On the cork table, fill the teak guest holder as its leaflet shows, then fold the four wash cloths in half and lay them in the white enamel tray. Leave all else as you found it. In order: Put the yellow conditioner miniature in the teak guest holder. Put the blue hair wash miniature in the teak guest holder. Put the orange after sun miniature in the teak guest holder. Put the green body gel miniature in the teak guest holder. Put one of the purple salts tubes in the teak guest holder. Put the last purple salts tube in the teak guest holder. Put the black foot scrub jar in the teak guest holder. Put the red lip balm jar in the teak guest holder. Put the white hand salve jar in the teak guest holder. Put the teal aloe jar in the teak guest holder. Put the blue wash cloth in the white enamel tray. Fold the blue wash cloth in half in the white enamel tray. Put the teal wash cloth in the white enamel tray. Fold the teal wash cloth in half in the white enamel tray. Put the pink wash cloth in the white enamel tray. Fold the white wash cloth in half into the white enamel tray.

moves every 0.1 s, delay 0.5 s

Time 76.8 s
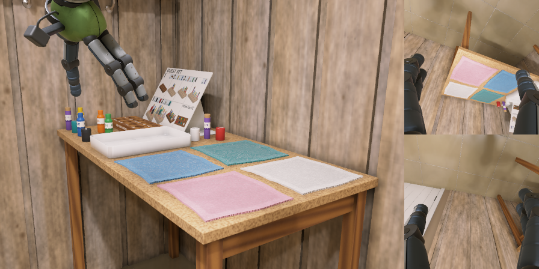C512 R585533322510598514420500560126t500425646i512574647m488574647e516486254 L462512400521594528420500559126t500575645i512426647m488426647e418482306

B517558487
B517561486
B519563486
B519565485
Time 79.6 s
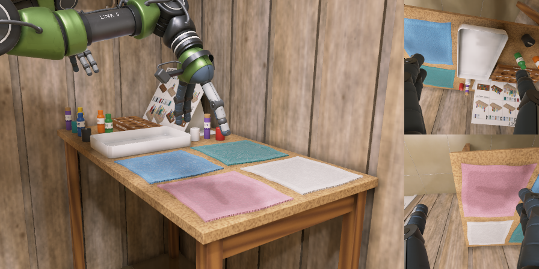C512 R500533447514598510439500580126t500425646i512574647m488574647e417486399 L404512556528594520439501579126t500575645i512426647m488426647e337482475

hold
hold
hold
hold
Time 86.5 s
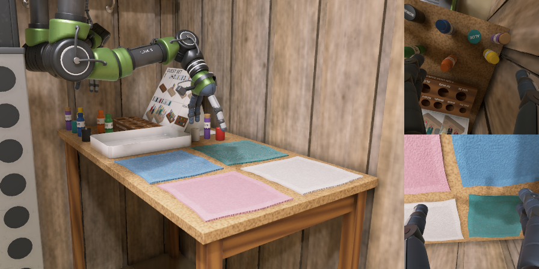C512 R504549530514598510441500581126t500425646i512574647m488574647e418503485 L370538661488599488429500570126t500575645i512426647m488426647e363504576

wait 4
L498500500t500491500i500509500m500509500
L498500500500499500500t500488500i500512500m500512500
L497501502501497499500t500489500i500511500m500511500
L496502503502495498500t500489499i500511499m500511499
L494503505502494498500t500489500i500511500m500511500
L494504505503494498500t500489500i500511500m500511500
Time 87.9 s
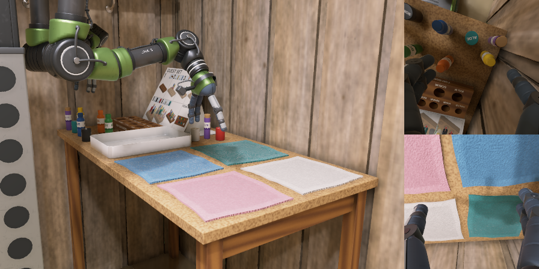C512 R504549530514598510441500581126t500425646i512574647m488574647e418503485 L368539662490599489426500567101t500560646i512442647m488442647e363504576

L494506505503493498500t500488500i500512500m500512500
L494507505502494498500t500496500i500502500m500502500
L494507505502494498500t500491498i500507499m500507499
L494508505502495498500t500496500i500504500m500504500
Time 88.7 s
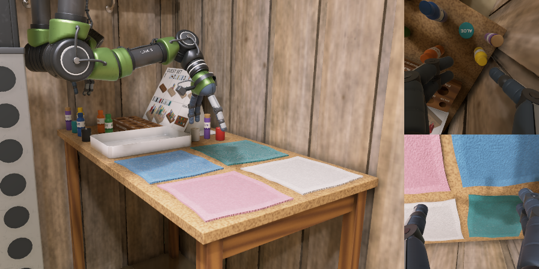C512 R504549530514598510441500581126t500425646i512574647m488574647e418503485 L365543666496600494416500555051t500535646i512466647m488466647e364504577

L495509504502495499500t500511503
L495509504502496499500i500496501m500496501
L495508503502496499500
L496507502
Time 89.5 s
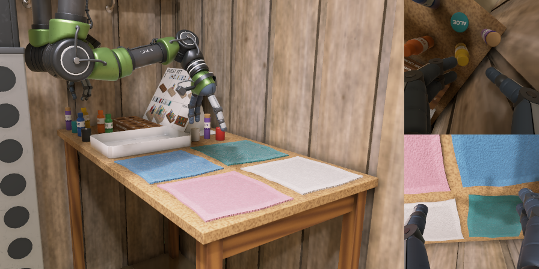C512 R504549530514598510441500581126t500425646i512574647m488574647e418503485 L361550670499600498410500544041t500530645i512471647m488471647e365504578

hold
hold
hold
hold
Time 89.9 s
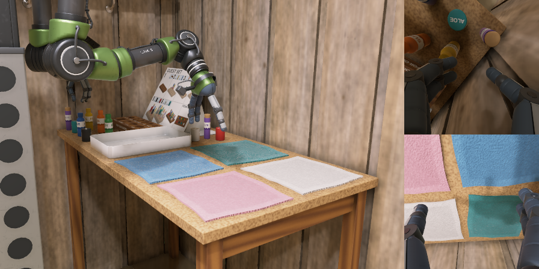C512 R504549530514598510441500581126t500425646i512574647m488574647e418503485 L360551671500600500409500542042t500530645i512471647m488471647e365504578

hold
L501499498
L503500497
L507500495
L511501494
L516502492
L518503491
L517506491500500499500
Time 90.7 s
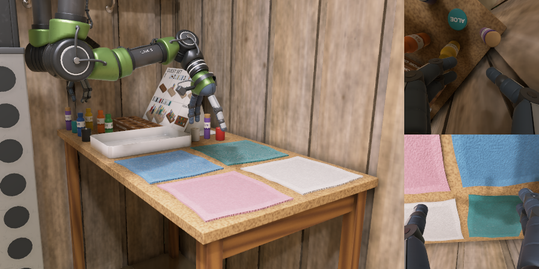C512 R504549530514598510441500581126t500425646i512574647m488574647e418503485 L360552671500600500409500542042t500530645i512471647m488471647e365504578

L515510492t500499500
L510515494
L506518496
L502517498
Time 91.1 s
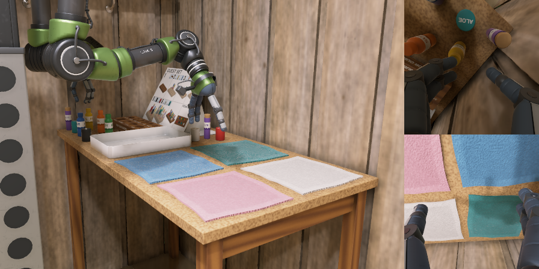C512 R504549530514598510441500581126t500425646i512574647m488574647e418503485 L365552669499600500409499542042t500530645i512471647m488471647e364504577

L501515499i500501500m500501500
L500510499
L499506499
L499503499
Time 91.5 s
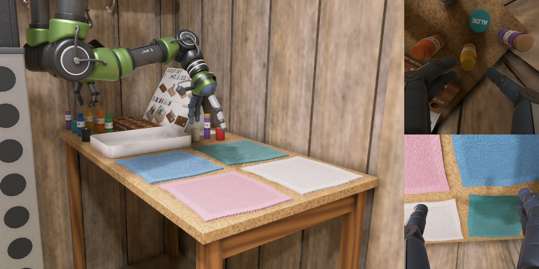C512 R504549530514598510441500581126t500425646i512574647m488574647e418503485 L370555666500600500409500542041t500529645i512471647m488471647e363504576

hold
hold
hold
Lt500496500i500505500m500505500
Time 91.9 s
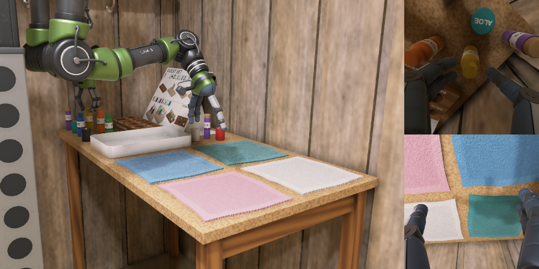C512 R504549530514598510441500581126t500425646i512574647m488574647e418503485 L370561666500600500409500542040t500529645i512472647m488472647e363504576

Lt500495500
Li500505500m500505500
Lt500495500i500505500m500505500
Lt500495500i500505500m500505500
Li500505500m500505500
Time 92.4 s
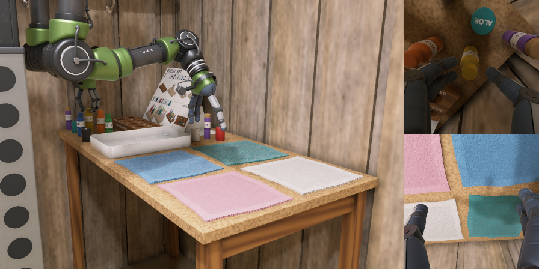C512 R504549530514598510441500581126t500425646i512574647m488574647e418503485 L370562666500600500409500542040t500529645i512472647m488472647e363504576

Lt500495500i500505500m500505500
Lt500495500i500505500m500505500
Li500505500m500505500
Lt500495500i500505500m500506500
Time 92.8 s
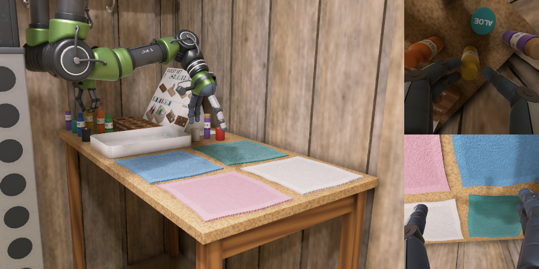C512 R504549530514598510441500581126t500425646i512574647m488574647e418503485 L370562666500600500409500542029t500524645i512477647m488477647e363504576

Lt500501500i500506500m500501500
Lt500497499i500503499m500503499
Lt500492496i500506497m500506497
Lt500487495i500507496m500508496
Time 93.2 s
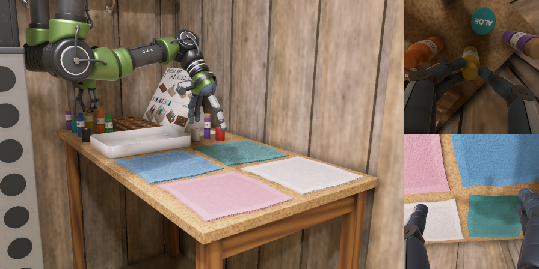C512 R504549530514598510441500581126t500425646i512574647m488574647e418503485 L370562666500600500409500542016t500517645i512484647m488484647e363504576

Lt500490496i500506497m500506497
Lt500491497m500507498
Li500507497
hold
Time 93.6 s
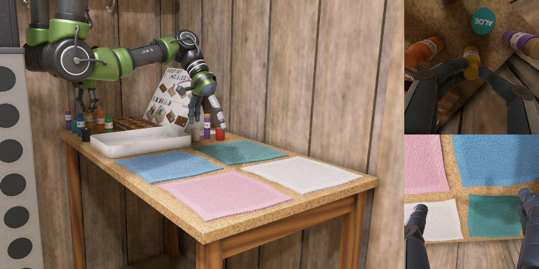C512 R504549530514598510441500581126t500425646i512574647m488574647e418503485 L370562666500600500409500542014t500517646i512486647m488486647e363504576

hold
L500495500t500491497i500508497m500508497
L500490500
L501480500
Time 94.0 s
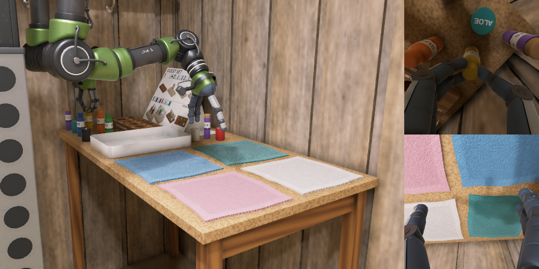C512 R504549530514598510441500581126t500425646i512574647m488574647e418503485 L370562666500600500409500542012t500515645i512486646m488486646e363504576

L503473500t500490496m500509496
L511467502t500489496i500509497
L519467503500502500500t500488495i500510496m500510496
L527475505499507500500
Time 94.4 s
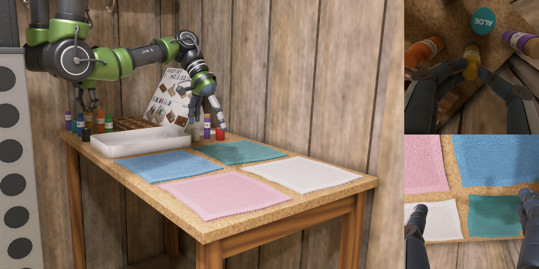C512 R504549530514598510441500581126t500425646i512574647m488574647e418503485 L370561666500600500409500542012t500515645i512486646m488486647e363504576

L532485506499513499500
L537493507499515499500
L540498507500515499500
L543499508500514499500
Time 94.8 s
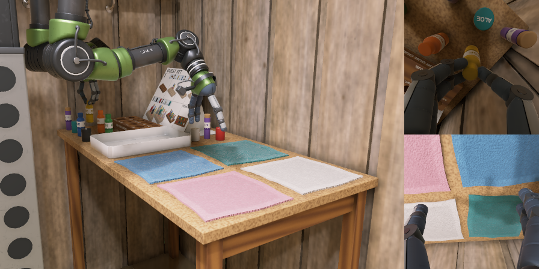C512 R504549530514598510441500581126t500425646i512574647m488574647e418503485 L372553667500600500409500542012t500515645i512486646m488486646e363504577

L543500508500514499500
L543500508499513498500
L543500508499513498500
L543500508500513499500
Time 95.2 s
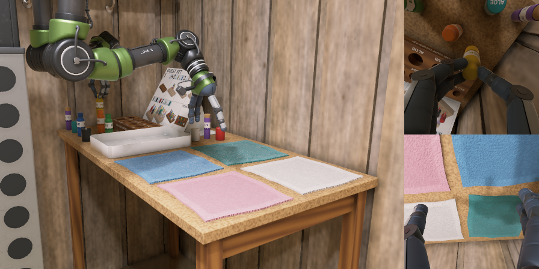C512 R504549530514599510441500581126t500425646i512574647m488574647e418503485 L383547669501600499415501553012t500515644i512486646m488486646e364504582

L543500508500514499500
L541502508500513499500
L538504507500511499500
L532507506500507499500
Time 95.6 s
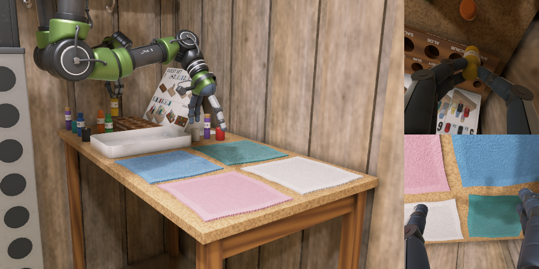C512 R504549530514599510441500581126t500425646i512574647m488574647e418503485 L400547673501600498427502568012t500515644i512486646m488486646e368504588

L526508505
L518507503
L511505502
L505502501
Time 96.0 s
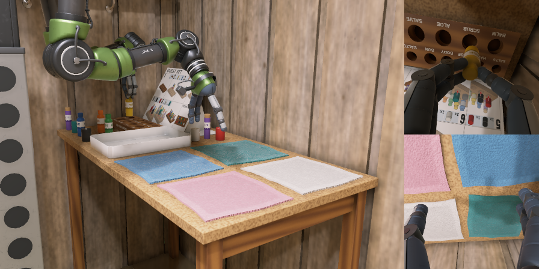C512 R504549530514598510441500581126t500425646i512574647m488574647e418503485 L416548677502600498439503579012t500515644i512486646m488486646e373503595

hold
L500499499
hold
hold
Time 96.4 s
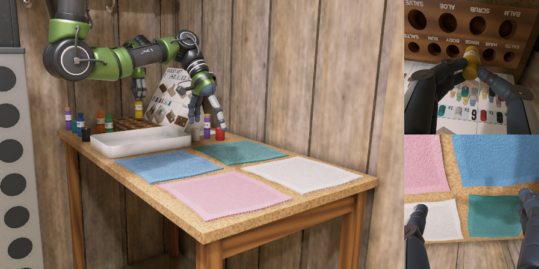C512 R504549530514599510441500581126t500425646i512574647m488574647e418503485 L425551679502600497443503582012t500515644i512486646m488486646e378502599

hold
L500501499
L500502499
L500503499
L500503500
L499504500
L499505499
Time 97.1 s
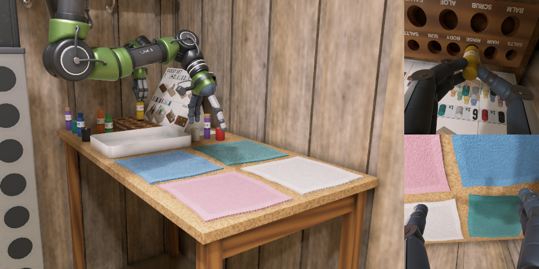C512 R504549530514598510441500581126t500425646i512574647m488574647e418503485 L426551679502600498442503582012t500515644i512486646m488486646e379502600

L499506499
L499506499
L499506499
L499506499
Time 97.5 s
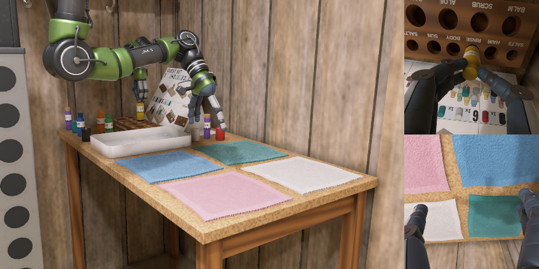C512 R504549530514598510441500581126t500425646i512574647m488574647e418503485 L426552679502600498442503582012t500515644i512486646m488486646e379502600

L500506499
L500505500
L500505500
L499504500
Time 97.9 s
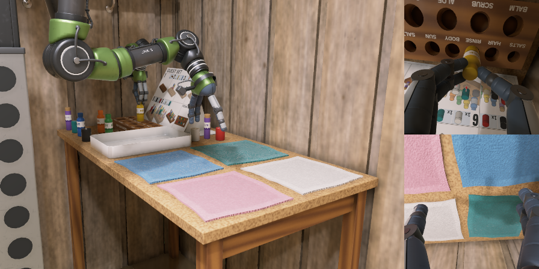C512 R504549530514598510441500581126t500425646i512574647m488574647e418503485 L426555679502600498442503582012t500515644i512486646m488486646e379502600

L499504499
hold
L499502499
L499502499
